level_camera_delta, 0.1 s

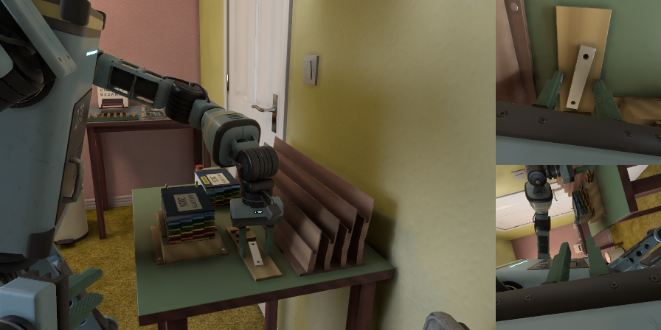R -200 309 416, 19 16 97, -3 99 -16, 24. L 26 451 752, 1 100 0, -99 1 -15, 45. Base. Camera 470, 1 31 95, 100 -2 0

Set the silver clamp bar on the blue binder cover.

R500500500500500500500 L500501500500500500466 B500500500
